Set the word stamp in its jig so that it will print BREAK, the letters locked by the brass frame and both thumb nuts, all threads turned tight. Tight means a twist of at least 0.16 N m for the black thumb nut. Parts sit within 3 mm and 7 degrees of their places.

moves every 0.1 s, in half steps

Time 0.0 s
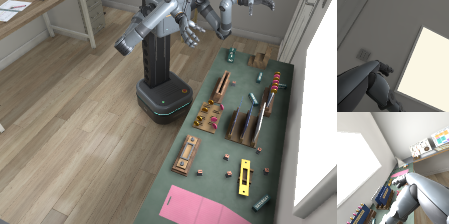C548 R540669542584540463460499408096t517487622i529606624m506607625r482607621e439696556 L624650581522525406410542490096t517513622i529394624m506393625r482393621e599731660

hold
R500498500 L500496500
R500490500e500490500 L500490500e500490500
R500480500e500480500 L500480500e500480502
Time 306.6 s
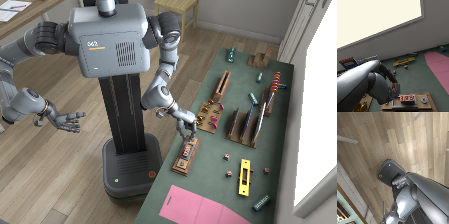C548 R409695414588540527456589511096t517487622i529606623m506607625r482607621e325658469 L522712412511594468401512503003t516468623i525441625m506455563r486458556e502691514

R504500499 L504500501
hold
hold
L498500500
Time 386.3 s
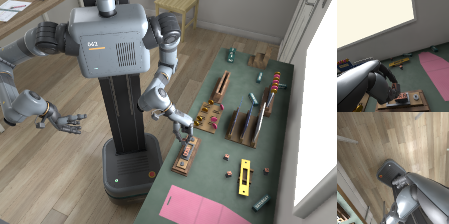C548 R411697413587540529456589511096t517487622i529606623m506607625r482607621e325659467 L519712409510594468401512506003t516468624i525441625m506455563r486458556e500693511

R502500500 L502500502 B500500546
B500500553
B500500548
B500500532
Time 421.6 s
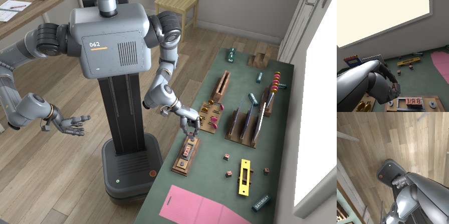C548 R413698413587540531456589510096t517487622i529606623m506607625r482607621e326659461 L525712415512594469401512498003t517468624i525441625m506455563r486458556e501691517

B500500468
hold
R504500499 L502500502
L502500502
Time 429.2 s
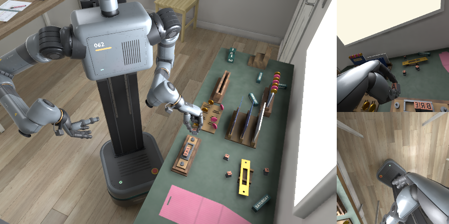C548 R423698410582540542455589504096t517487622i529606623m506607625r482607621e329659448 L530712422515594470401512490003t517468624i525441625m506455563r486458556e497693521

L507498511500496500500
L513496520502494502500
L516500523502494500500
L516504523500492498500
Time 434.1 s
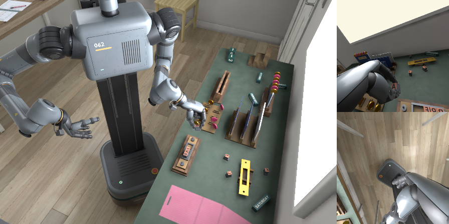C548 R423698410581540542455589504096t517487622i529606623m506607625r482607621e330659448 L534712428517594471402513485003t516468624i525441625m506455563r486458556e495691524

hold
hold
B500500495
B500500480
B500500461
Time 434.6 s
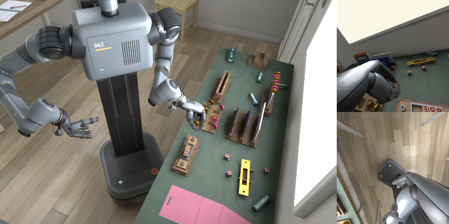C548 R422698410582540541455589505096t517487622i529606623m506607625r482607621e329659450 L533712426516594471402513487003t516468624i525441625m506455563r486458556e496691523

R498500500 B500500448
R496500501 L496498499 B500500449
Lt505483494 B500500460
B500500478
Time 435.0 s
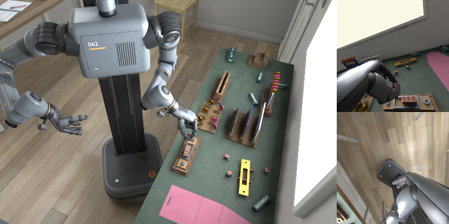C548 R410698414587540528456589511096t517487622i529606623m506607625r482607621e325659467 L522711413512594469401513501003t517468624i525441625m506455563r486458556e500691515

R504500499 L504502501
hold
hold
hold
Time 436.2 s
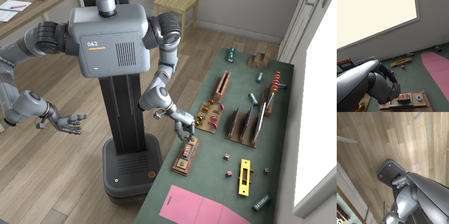C548 R410698414588540527456589512096t517487622i529606623m506607625r482607621e325659468 L519711409509594469401512506003t517467623i525440625m506455563r486458556e501692512

L489504488
L497502497
hold
hold
B500500502
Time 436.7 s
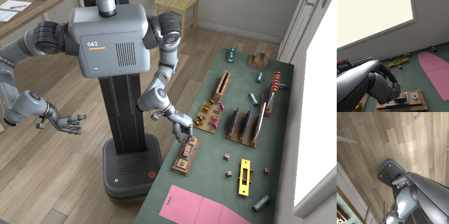C548 R410698414588540527456589512096t517487622i529606623m506607625r482607621e325659468 L518712407509594468401512508003t517467623i525440625m506455563r486458556e501693511

B500500512
B500500529
R502500500 B500500546
L502500502 B500500552
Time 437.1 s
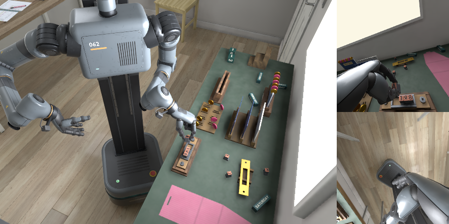C548 R416698412585540534455589508096t517487622i529606623m506607625r482607621e326659459 L523712414511594469401512500003t517467623i525440625m506455563r486458556e498693515

B500500547
B500500532
hold
L498498498
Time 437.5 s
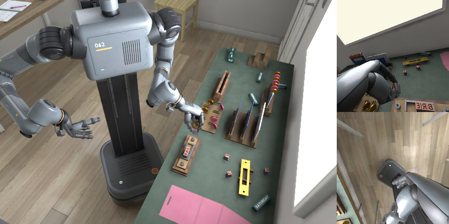C548 R424698409581540543455589503096t517487622i529606623m506607625r482607621e330659447 L531712423514594470401512490003t517467623i525440625m506455563r486458556e495693521

hold
hold
hold
hold
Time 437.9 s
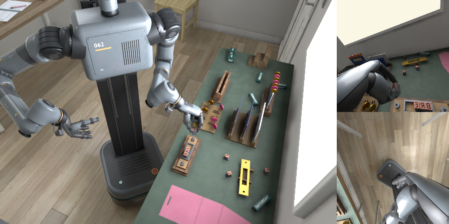C548 R423698410582540542455589504096t517487622i529606623m506607625r482607621e329659448 L530712422514594470401512491003t517467623i525440625m506455563r486458556e495693521

hold
L500500502
L507498511500496500500e513498505
L513496520502494500500e516496509
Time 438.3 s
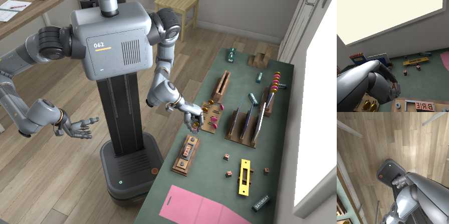C548 R423698409582540542455589504096t517487622i529606623m506607625r482607621e329659448 L531711423515594470401512489003t517467623i525440625m506455563r486458556e496693521

L516500523502492500500e506492515
L516504523500492500500t502484495e498490517
L509502514500496498500e499494513
hold
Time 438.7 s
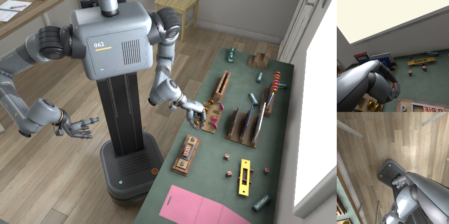C548 R423698410582540542455589504096t517487622i529606623m506607625r482607621e329659448 L534712427517594471402513485003t516467623i525440625m506455563r486458556e497691524

hold
hold
B500500495
B500500480
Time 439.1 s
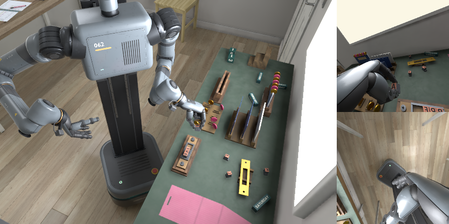C548 R423698410582540541455589504096t517487622i529606623m506607625r482607621e329659448 L533712426517594471402513486003t516467623i525440625m506455563r486458556e497691524

B500500462
B500500449
R496500501 L498498498 B500500449
B500500460
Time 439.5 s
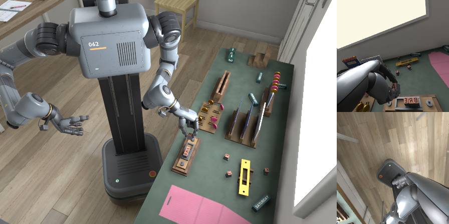C548 R411698413587540529456589511096t517487622i529606623m506607625r482607621e325659464 L523711413512594469401513500003t516467623i525440625m506455563r486458556e502691516

B500500479
R504500499 L502502502
hold
hold
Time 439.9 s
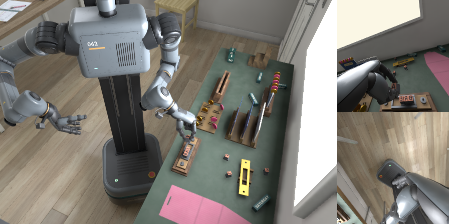C548 R410698414588540527456589512096t517487622i529606623m506607625r482607621e325659468 L522712412512594469401513502003t516467623i525440625m506455563r486458556e503691514

hold
Lt505484495
hold
hold
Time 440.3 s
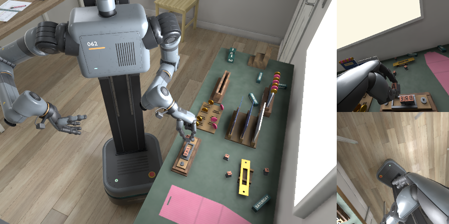C548 R410698414588540527456589512096t517487622i529606623m506607625r482607621e325659468 L522712412512594469401513502003t517467623i525440625m506455563r486458556e503691514

L492498492500504502500
L484496483500506502500
L481500478500508502500
L481502480500508500500
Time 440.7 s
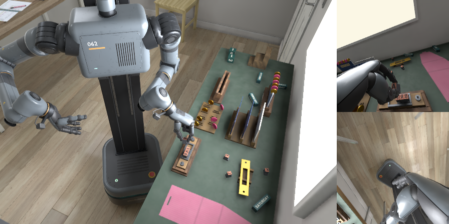C548 R410698414588540527456589512096t517487622i529606623m506607625r482607621e325659468 L519712408509594469401512507003t517467623i525440625m506455563r486458556e503692511

L489502488
hold
L500500500
hold
B500500502
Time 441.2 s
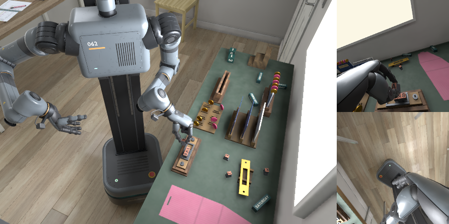C548 R410698414588540527456589512096t517487622i529606623m506607625r482607621e325659468 L518712407509594468401512508003t517467623i525440625m506455563r486458556e502693510

B500500512
B500500529
R502500500 L502500502 B500500546
B500500553
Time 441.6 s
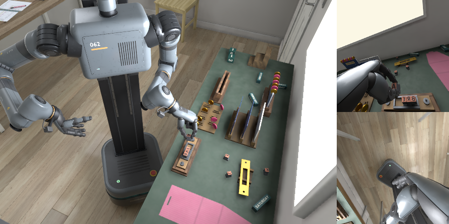C548 R417698411585540536455589507096t517487622i529606623m506607625r482607621e326659459 L525712416512594469401512498003t517467623i525440625m506455563r486458556e500693515

B500500548
B500500532
B500500512
L498498498
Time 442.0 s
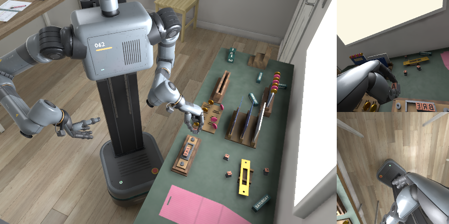C548 R424698409581540543455589503096t517487622i529606623m506607625r482607621e330659447 L531712423515594470401512490003t517467623i525440625m506455563r486458556e497693521

hold
hold
hold
hold
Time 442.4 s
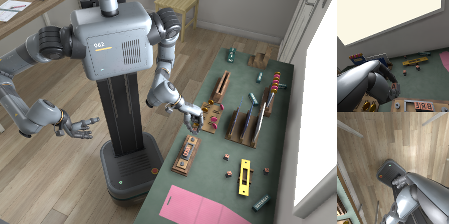C548 R423698409581540542455589504096t517487622i529606623m506607625r482607621e330659448 L530712422515594470401512490003t517467623i525440625m506455563r486458556e497693520

hold
L500500502
L507498511500496500500
L513496520500494500500
L516500523500494500500
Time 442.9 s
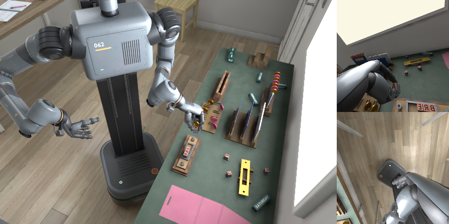C548 R423698409581540542455589504096t517487622i529606623m506607625r482607621e330659448 L532711424515594471401512488003t517467623i525440625m506455563r486458556e497692522

L514504524500492500500
L507502515
hold
hold
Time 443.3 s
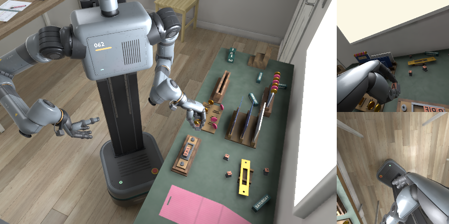C548 R423698409581540542455589504096t517487622i529606623m506607625r482607621e330659448 L534712428516594471402512485003t517467623i525440625m506455563r486458556e496691524

hold
B500500494
B500500480
B500500461
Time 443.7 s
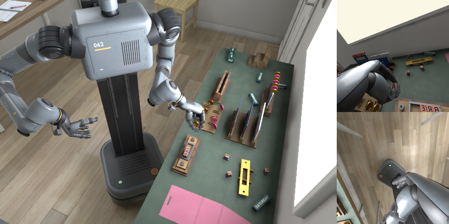C548 R421698410583540539455589505096t517487622i529606623m506607625r482607621e329659450 L532712424515594471401512488003t517467623i525440625m506455563r486458556e497691523

R498500500 L498500498 B500500449
R496500501 B500500448
B500500459
B500500478
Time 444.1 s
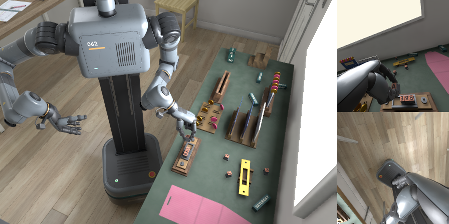C548 R410699414588540527456589512096t517487622i529606623m506607625r482607621e325659467 L521712412511594469401512502003t517467623i525440625m506455563r486458556e502691514

R504500499 L504500501
hold
hold
hold
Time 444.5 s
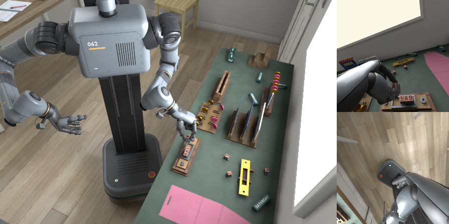C548 R410699414588540527456589512096t517487622i529606623m506607625r482607621e325659468 L522712412511594469401512502003t517467623i525440625m506455563r486458556e502691514

hold
hold
hold
L492498492500504500500
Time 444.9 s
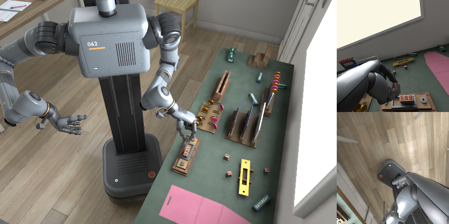C548 R410699414588540527456589512096t517487622i529606623m506607625r482607621e325659468 L522712412511594469401512502003t517467623i525440625m506455563r486458556e502691514

L484496483500506500500
L481500480500508500500
L481502480500508500500
L489502488
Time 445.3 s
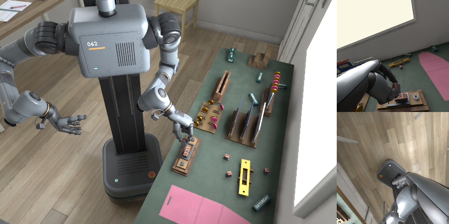C548 R410699414588540527456589512096t517487622i529606623m506607625r482607621e325659468 L518712408509594468401512508003t517467623i525440625m506455563r486458556e502693511

hold
L500500500
hold
B500500502
B500500512
B500500529
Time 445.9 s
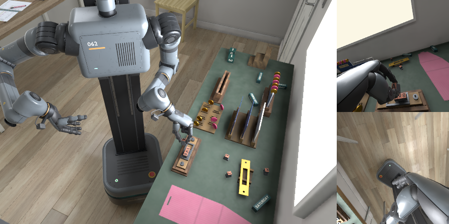C548 R411699413587540528456589511096t517487622i529606623m506607625r482607621e325659467 L518712408510594468401512507003t517467623i525440625m506455563r486458556e501693511

R502500500 B500500546
L504500501 B500500553
B500500547
B500500532
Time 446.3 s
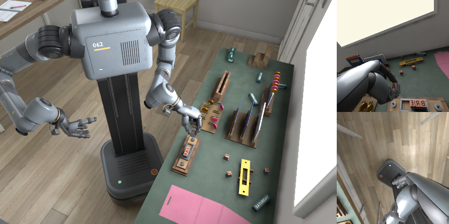C548 R422699410582540540455589505096t517487622i529606623m506607625r482607621e329659450 L529712420514594470401512492003t517467623i525440625m506455563r486458556e497693519

L498500500
L496500499
hold
hold
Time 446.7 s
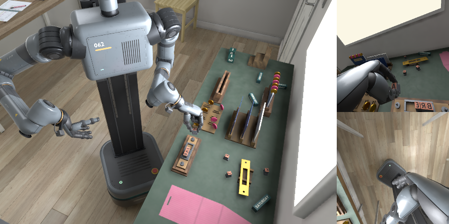C548 R423699409581540542455589504096t517487622i529606623m506607625r482607621e330659448 L530712422515594470401512490003t517467623i525440625m506455563r486458556e496693521

hold
hold
hold
L500500502
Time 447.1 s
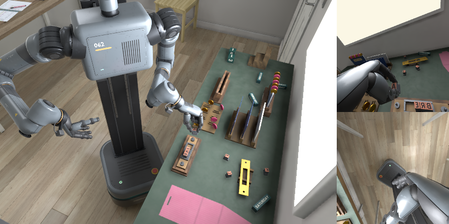C548 R423699410582540542455589504096t517487622i529606623m506607625r482607621e329659448 L530712422515594470401512491003t517467623i525440625m506455563r486458556e496693520

L507498511500496500500
L513496520500494500500
L516498523500494500500
L516502523500492500500
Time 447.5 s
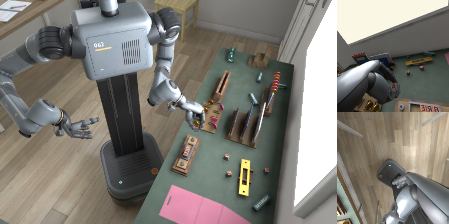C548 R423699410582540542455589504096t517487622i529606623m506607625r482607621e329659448 L533711426516594471402512486003t517467623i525440625m506455563r486458556e496692523

L509502514
hold
hold
B500500498
B500500488
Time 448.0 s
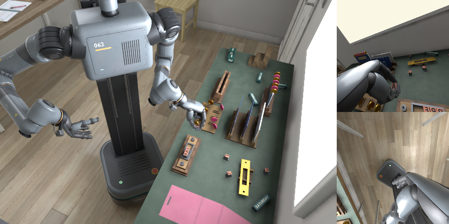C548 R423699409582540542455589504096t517487622i529606623m506607625r482607621e329659448 L534712427516594471402512485003t517467623i525440625m506455563r486458556e495691524

B500500471
R498500500 L498500498 B500500454
B500500448
B500500453
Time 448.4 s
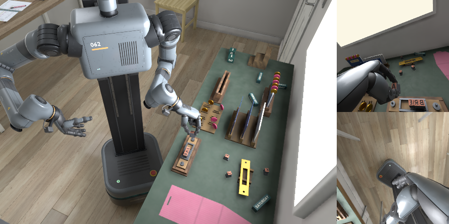C548 R414699412586540532455589509096t517487622i529606623m506607625r482607621e326659461 L526712416513594469401512496003t517467623i525440625m506455563r486458556e499691517

B500500468
hold
L504502501
hold
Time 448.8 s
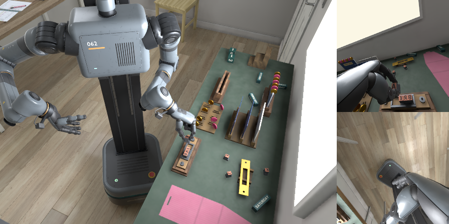C548 R410699414588540527456589512096t517487622i529606623m506607625r482607621e325659468 L522712412511594469401512502003t517467623i525440625m506455563r486458556e501691514

R502500500
hold
hold
hold
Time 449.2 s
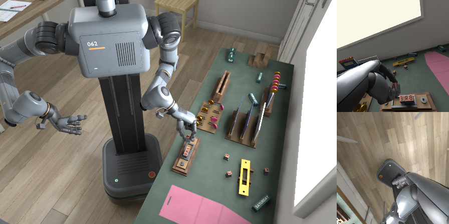C548 R410699414588540527456589511096t517487622i529606623m506607625r482607621e325659468 L522712412511594469401512502003t517467623i525440625m506455563r486458556e501691514

L500500498
L492498492500504500500
L484496483500506500500
L481498480500508500500
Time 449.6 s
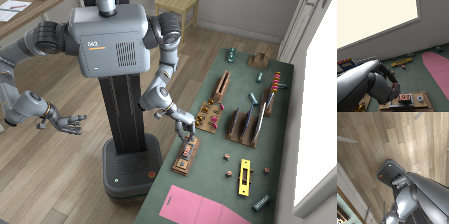C548 R410699414588540527456589511096t517487622i529606623m506607625r482607621e325659468 L520711410510594468401512505003t517467623i525440625m506455563r486458556e501692512

L481502480500508500500
L489504488
hold
hold
B500500502
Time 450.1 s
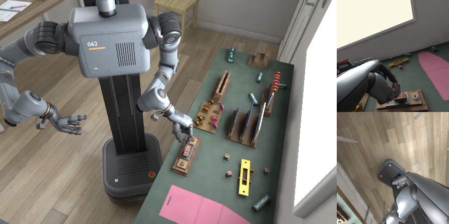C548 R410699414588540527456589512096t517487622i529606623m506607625r482607621e325659468 L518712407509594468401512508003t517467623i525440625m506455563r486458556e501693510

B500500512
B500500529
R502500500 Lt504485495i499517493 B500500546
L502500502 B500500552
